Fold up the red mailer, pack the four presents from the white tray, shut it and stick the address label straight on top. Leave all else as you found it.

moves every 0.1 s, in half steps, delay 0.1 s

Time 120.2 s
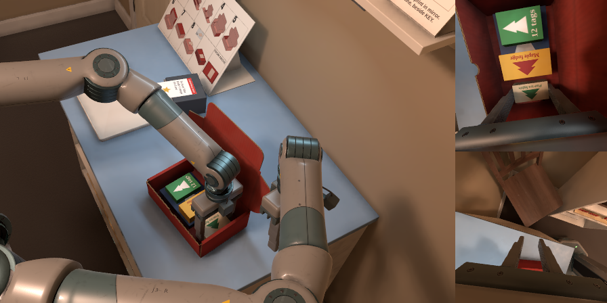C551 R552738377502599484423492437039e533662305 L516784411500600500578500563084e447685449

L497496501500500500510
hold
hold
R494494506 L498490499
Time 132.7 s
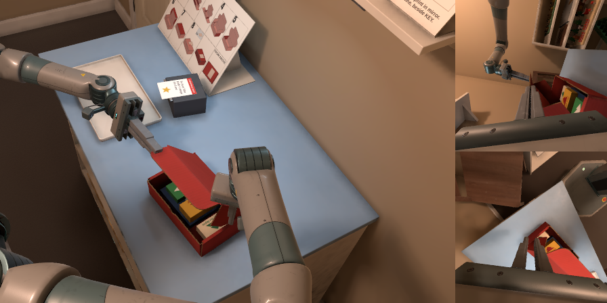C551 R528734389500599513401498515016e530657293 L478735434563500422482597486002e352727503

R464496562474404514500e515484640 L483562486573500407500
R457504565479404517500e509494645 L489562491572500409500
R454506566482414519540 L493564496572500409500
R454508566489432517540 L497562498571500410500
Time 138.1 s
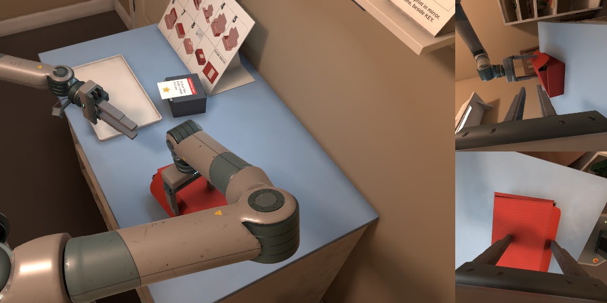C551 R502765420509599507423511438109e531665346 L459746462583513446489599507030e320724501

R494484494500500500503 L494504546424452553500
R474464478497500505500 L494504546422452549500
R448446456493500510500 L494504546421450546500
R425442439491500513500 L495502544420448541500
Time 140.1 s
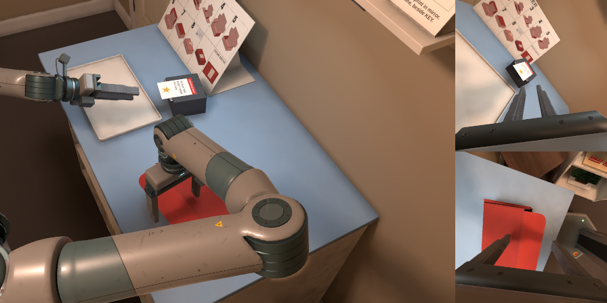C551 R493748405500600500422500437112e532656336 L454750503583540540551416479030e316734493

R632468482500500500460 L496504536448442470500e548584443
R633468480500500500460 L497500527462456475500e540564454
R629468480499500497460 L496500517476470482500
R618470482499500497485 L497498508488484490500
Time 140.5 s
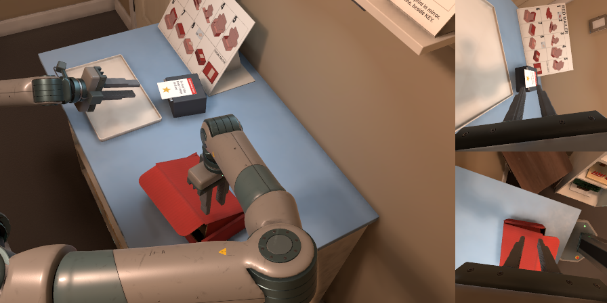C551 R516743402499600500422499437024e533654323 L454751509574541553536409520030e323748484

R604474485 L498498503
R577480489
R552486491
R525492495
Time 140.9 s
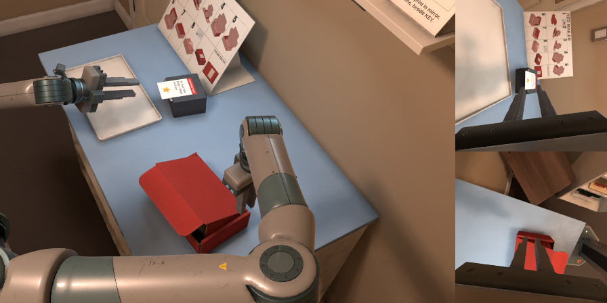C551 R533739400500600500422500437020e533655317 L454751510573541555532409525030e325751482

hold
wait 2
R498498499
hold
L500498481500514500510
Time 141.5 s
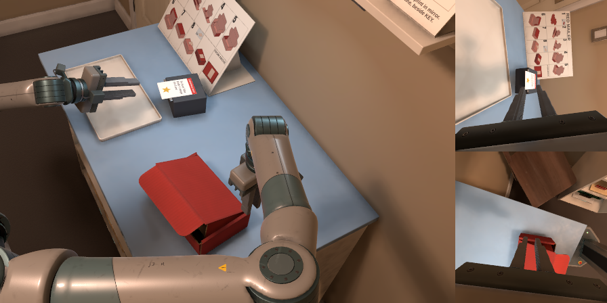C551 R536738400500600500422500437020e533655316 L454751510573541555532409525030e325751482

L503498445499542497500
L504500407500570493500
L502500381499588487500
L500498377498590484500
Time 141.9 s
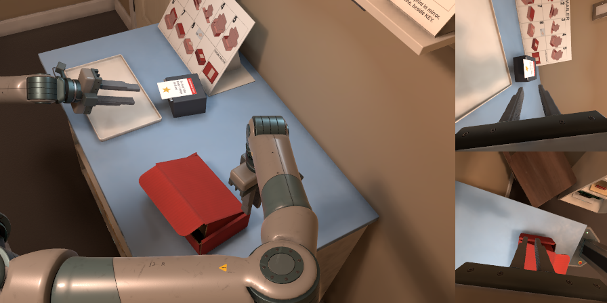C551 R536738400500600500422500437020e533655316 L455751500585539534536408516040e317744485

L497496407497570486500
L498496438498548489500
L499498458498534492500
L498498463500528493500
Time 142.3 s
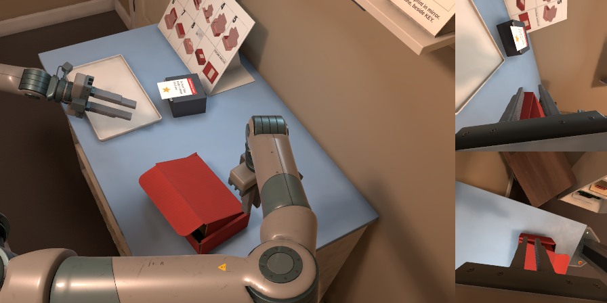C551 R536738400500600500422500437020e533655316 L455751485594533500533406503040e307727494

L497498465500526493500
L500498464500526493500
L500498464500524493500
L500498467500524493500
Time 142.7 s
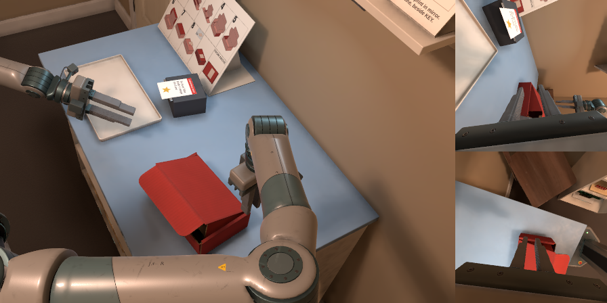C551 R536738400500600500422500437020e533655316 L455751479595528483528404498040e308717500

L499498466500524493500
L498498463501528491500
L498498456501530488500e560432540
L499498451501534488500e561452531
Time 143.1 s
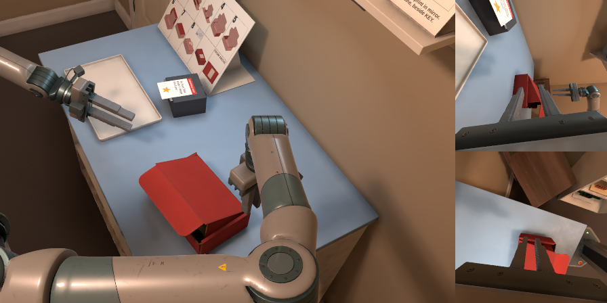C551 R536738400501600500422500437020e533655316 L456751473592523469522403494040e315705507

L499502447501534488500e559472523
L499500447501536488500e562482519
L500502445500538486500
L510502420499554476500
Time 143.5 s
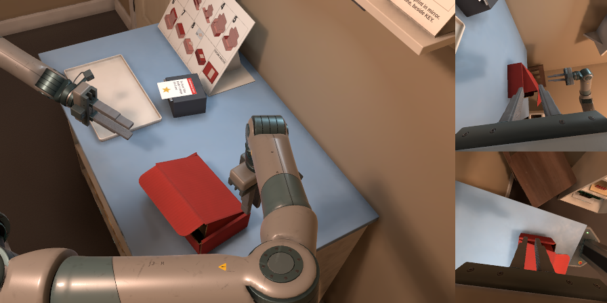C551 R536738400500600500422500437020e533654316 L456751465586516451512401490040e324699511

L520504391497572465500
L527506379497564469500
L531506388498540482500
L525502416498516492500
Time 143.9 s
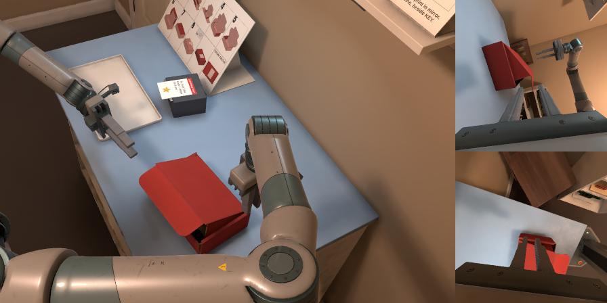C551 R536738400500600500422500437020e533655316 L460752447565501424491401491040e345702513

L518498440
L526498446
L542500437
L543500442
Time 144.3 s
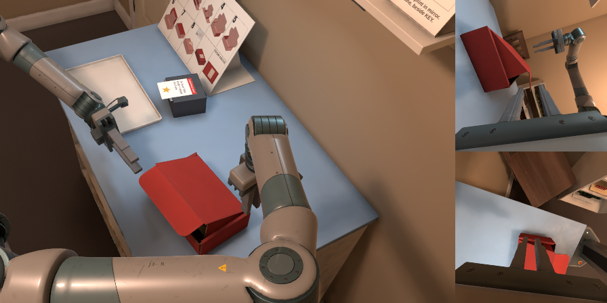C551 R535738400501600500422500437020e533654316 L464752436561499421489401492040e353707512

R497500501500500500540 L533498457500500500460
R475498517498500503540 L514498478
R445498536496502507540e500494555 L504498491
R420498555494502508540e498490580
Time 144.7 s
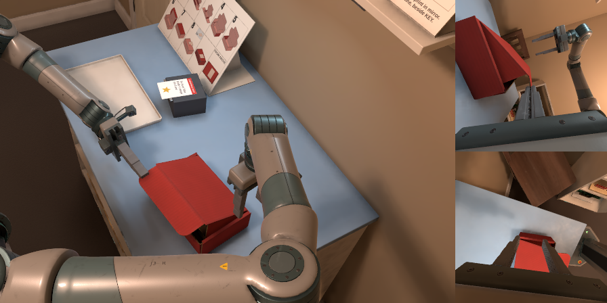C551 R534738401499600499422499437073e533654317 L470753429561499421489401492002e360710510

R408500564492502509540e494490592 L497500501501500498500
R403500567491502511525e491496600 L502498504510500488500
R402500569492502512500e488500602 L509494508523500472500
R408498564493502510500 L514494512534498456500
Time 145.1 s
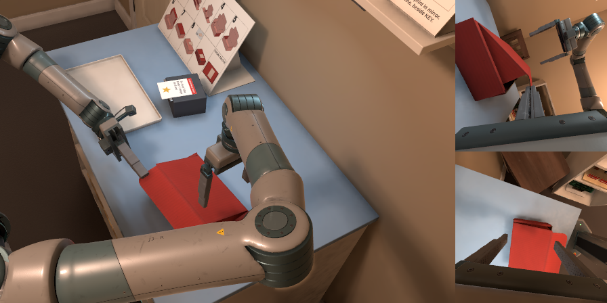C551 R518738412494600494422491438125e532653331 L470753429561500421484402488002e360711510

R419498554494500508500 L517498514541498448500
R440498540496500507500 L517504514545498443500
R460502524 L519504515546498442500
R475528510 L520506513544498440500
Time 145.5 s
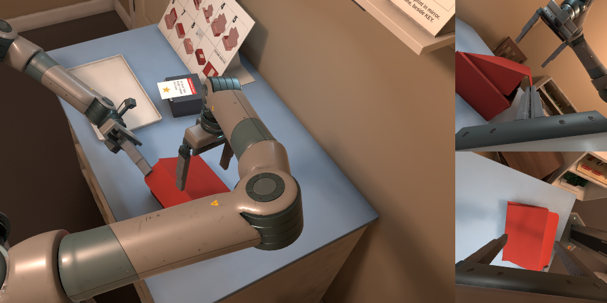C551 R505738421489599490422485439125e530652345 L473753431561500421456417466002e360713509

R482560498 L520506513541498445500
R487576491 L513504509529498459500
R489572491
R493546493e501522510 L502498501
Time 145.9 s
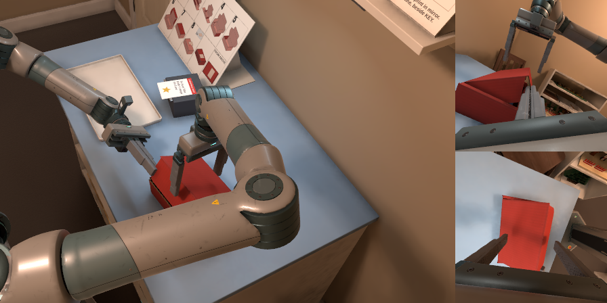C551 R502748422488599490422485439125e530657348 L476754434561500421435442450002e360718507

R495522497e499510509
hold
hold
hold
R501510498499500502487
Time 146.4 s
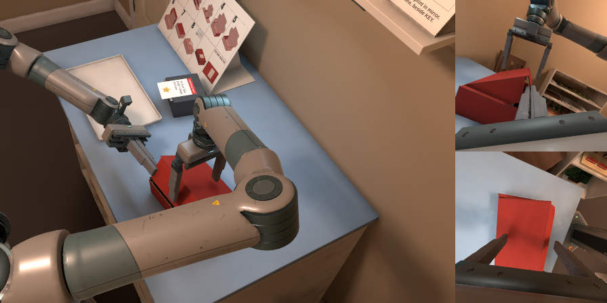C551 R502753421488599490422485439125e530660349 L476754434561500421435444449002e360719507

R502520497499498502472
R501520498
hold
hold
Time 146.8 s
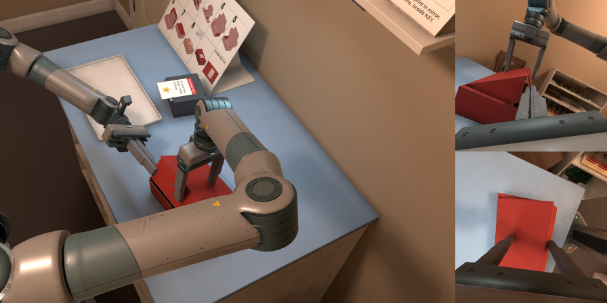C551 R502755421488599490423484439098e530662350 L476754434561500421435444449002e360719507

L499496497501500498514
L499496497501500498507
hold
L498500499500500500500
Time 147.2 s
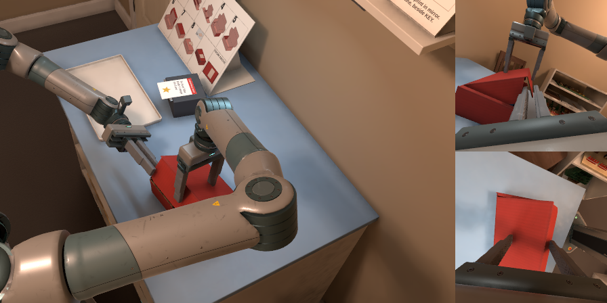C551 R502755421487599489423484439099e530662350 L476754434561500421434444449009e360719507

L495500504
L473500533
R501500498501500498500 L448496564500500500522
R503502499503500495500 L440484576
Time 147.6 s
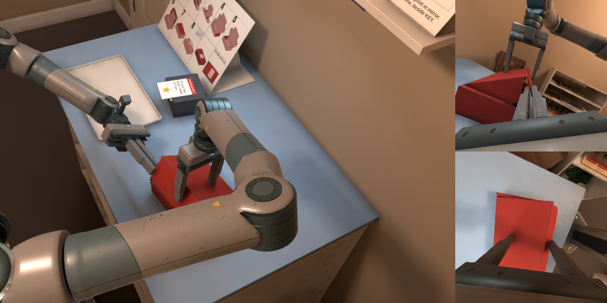C551 R502755421488599490423484439098e530662350 L475754435561500421434444449008e359718507

R503504502506500494494 L443470568
R503506502507500493500 L451460559
R503506499507500493492 L457458551
R504508501507500490500 L470470535
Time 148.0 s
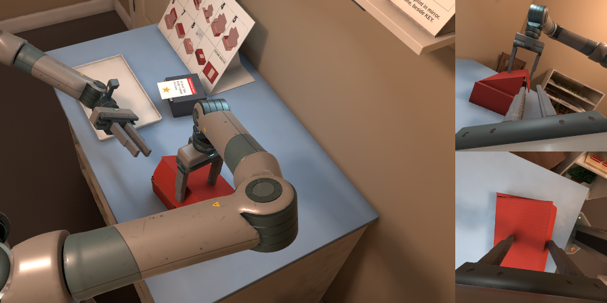C551 R503756422490599492422488438094e530662349 L465750448562500421435444449030e348712510

R503508499506500492500 L485484516
R502506501504500493500
hold
hold
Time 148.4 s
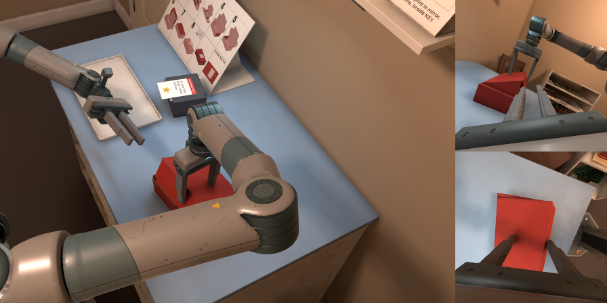C551 R503757422496600496422494438088e531661348 L462747453561500421435444449030e344709511

R501500498500500500494
hold
hold
hold
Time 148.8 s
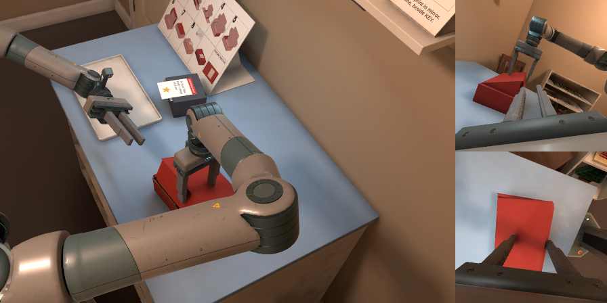C551 R503757422496600496422495438084e531661348 L462747453561500421434444449030e344709511

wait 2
L542496523505504522470
L585496549507506543500
L621494568511508560500
L630498569514506567500
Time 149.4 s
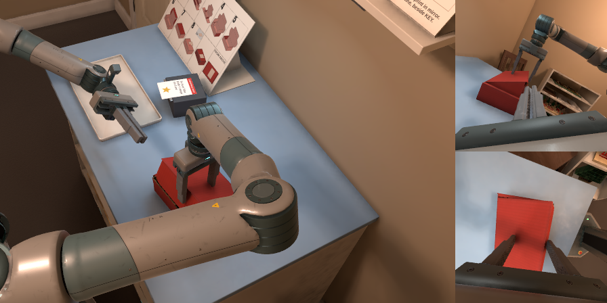C551 R503757422497600497422495438084e531661348 L468746456559507420440438450000e351704513

L632504558516502566500
L636512542518498567500
L637526518519494565500
L636538497521492562500
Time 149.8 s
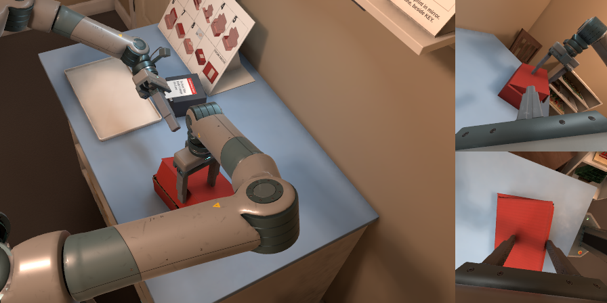C551 R503757422496600496422495438084e531661348 L490748467549535420466423446000e381686511

L632550475517492547500
L625558456512494529500
L612568435507496514500
L596574420504498505500
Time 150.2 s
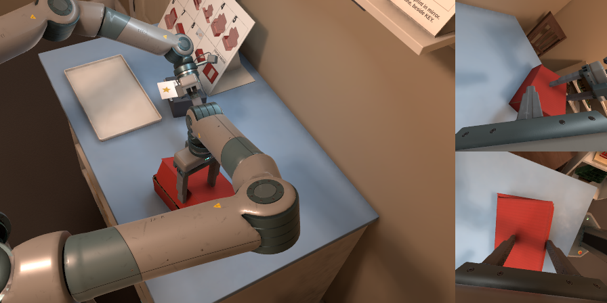C551 R503757422496600497422495438084e531661348 L511754466538554425490422438000e413683495

L575580401
L553578394
L524560410
R498500499500500500496 L500536438
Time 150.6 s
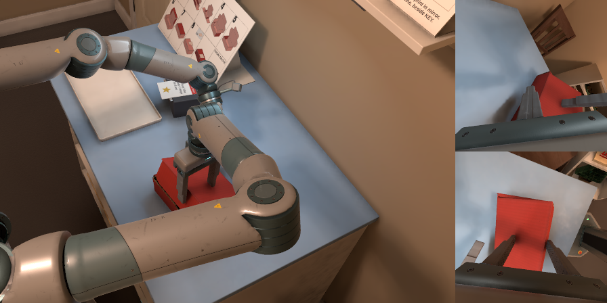C551 R503757422496600497422495438084e531661348 L529768450536557427494423437000e429696477

R501500503501500498506 L489514469
R504500505503500495490
R504500505503500495495
R504502505503500495494
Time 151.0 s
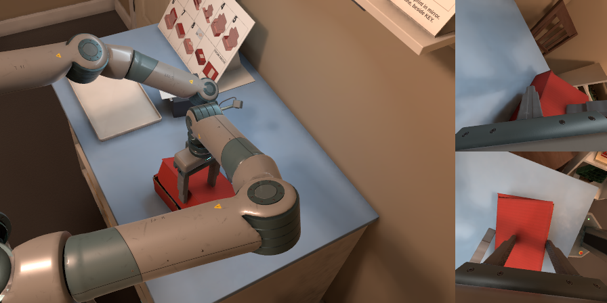C551 R504757422498600498422497438078e531661348 L529773442537557427494423437000e429697477

hold
hold
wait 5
L494496498
hold
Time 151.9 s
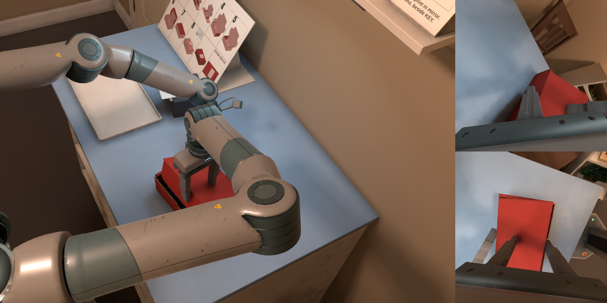C551 R505758423500600499422499438073e531661348 L529773442537557427494423437000e428697477

hold
hold
R497506498503500495500
R495512497508500488500
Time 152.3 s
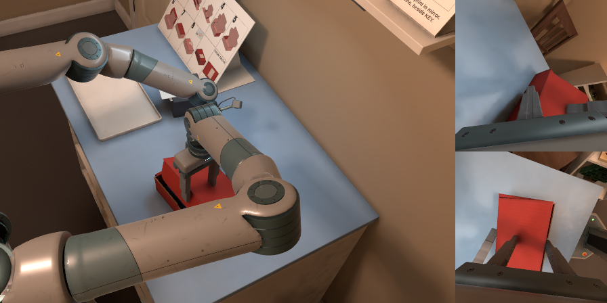C551 R505758423500600499422499438073e531661348 L529773442537557427494423436000e428697477

R493518496513500484500
R493522496515500481500
R495524497515500481500
R495522497515500481500e499508504
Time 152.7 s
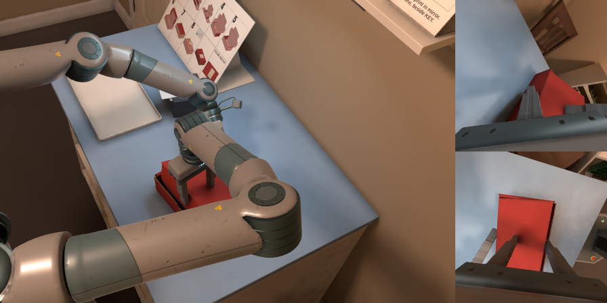C551 R504760422508600506422510438073e531661347 L529773442537557427494423437000e428696477

R497516498510500488500
R496506499504500493512
R496494499
R492482494499500502537 L496496502
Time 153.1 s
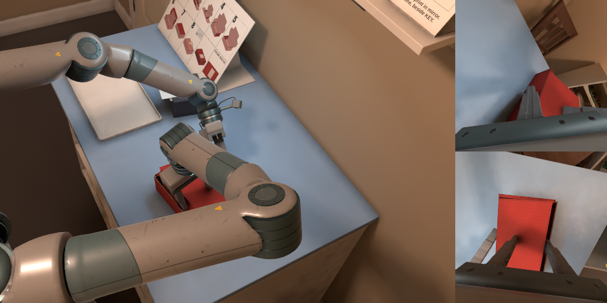C551 R504763422517598513423521439075e531662347 L529773442537557427494423436000e428696477

R469460477493500510500 L498490518
R447444457486498517500 L498480535
R437444451480498523500 L486460553
R443458455479500524500 L470442567
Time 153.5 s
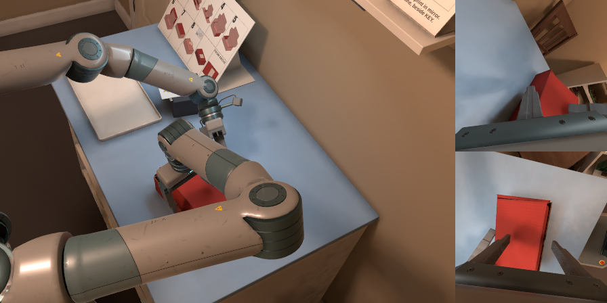C551 R500758419512599510423515438112e531658345 L529772445537557427494423437000e428697477

R452490464485500519500 L453424582500498500500e462442557
R461518472491500511500 L444420588501494503500
R474534481e502520508 L444430578502482504500
R487536491e501520513 L446446560503470509500
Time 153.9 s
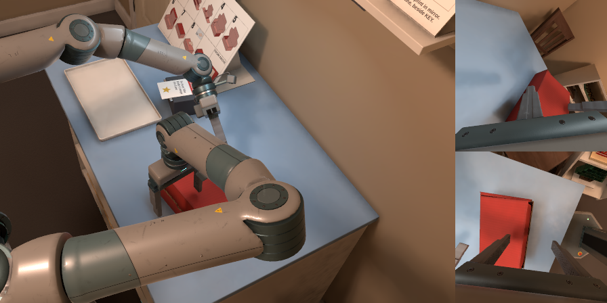C551 R491755412501600501422501437112e531657343 L523761458538558428495423436000e422687486

R495532497e501520510 L450458546505460511500
R497532498e502522508 L450462543506454513530
R498534499 L439464546506446513500
R500534500 L425462551504436512500
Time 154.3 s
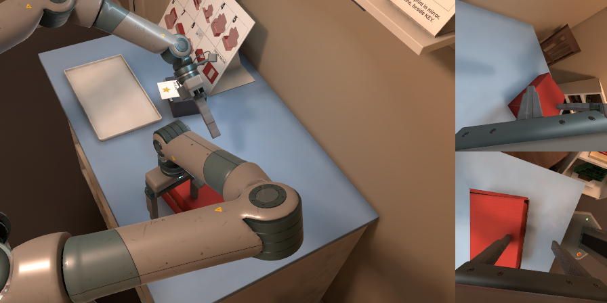C551 R490761411501600500422500437111e531660345 L515753468549562439514425435002e407670499

R500530500 L410460556502426508500e398376531
R498522499 L397458561498416506500e395382521
R498514499 L388462568498410503500e382418525
L383476571496408499500e359492543
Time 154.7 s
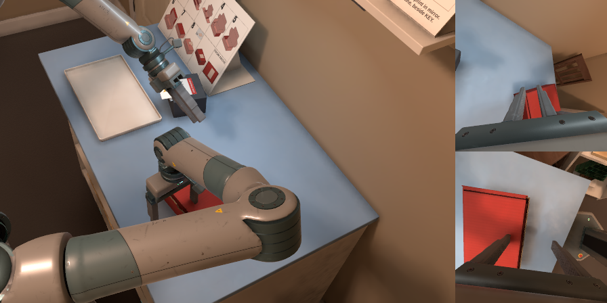C551 R490766411501600500422500437111e531664346 L501746477567565464543427447030e388649506

R498492499 L383492571493410496500e343574557
R498460499 L387506574491416489500e342630554
R501430498 L394512574492420483500e365644538
R509424497 L412512564494432479500
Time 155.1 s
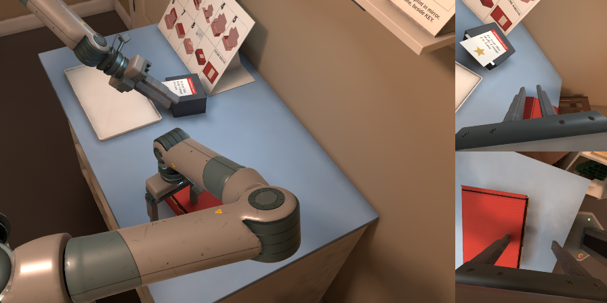C551 R490765411501600500422500437112e531663346 L481744490577563502562424480030e362656514

R519436493 L434510550497446479500
R526448493 L450510539496456481500e440610501
R530452494 L455514535498460482500e442626493
R538458494 L455516535498462482500e441636485
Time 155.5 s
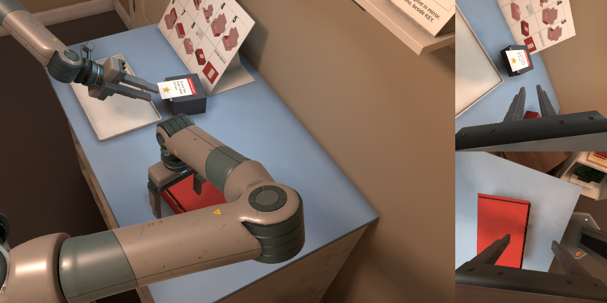C551 R492753411501600500422500437112e531656341 L468746499579555528556417505030e346676517

R550466493 L455514535498464482500e443632477
R563476489 L456510533497466479500e446626469
R570480489500500500460 L459510530499468480500e449622464
R589478485500500500460 L463510526500472481500e456610461
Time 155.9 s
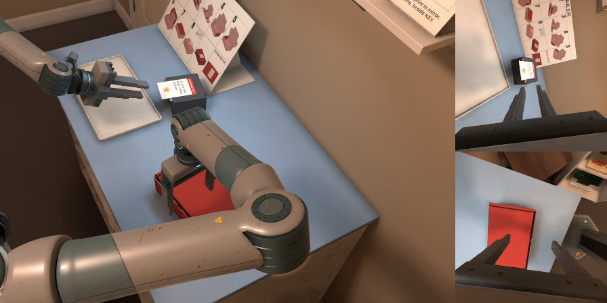C551 R500747410500600500422500437112e532653335 L460749506576548544545413518030e335698514

R609474484500500500460 L470508523499476483500e467592464
R625470482500500500460 L480506516e480560472
R629468480500500500460 Le491534485
R620470481501500498482
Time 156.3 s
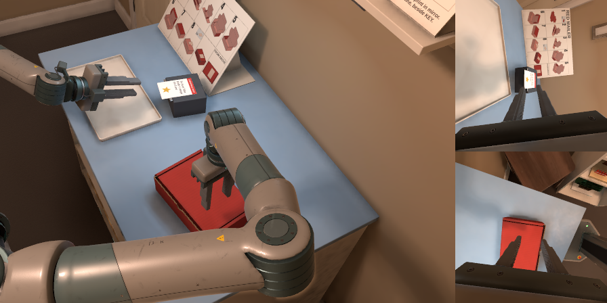C551 R518743407500600500422499437038e533653327 L454751510573542554533409525030e328713508

R606474484 L499498497501498498500
R580480488
R553486492
R528492494 L498498499
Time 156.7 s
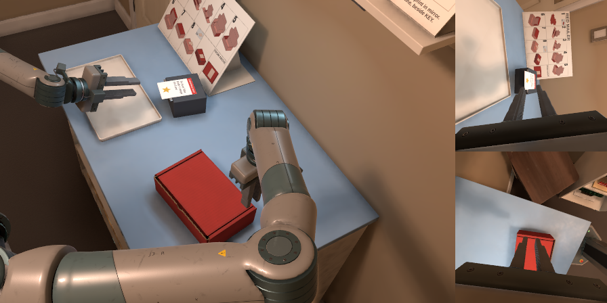C551 R538739405499600500422500437020e533654321 L454751510573541555532409525030e328715507

hold
hold
hold
hold
hold
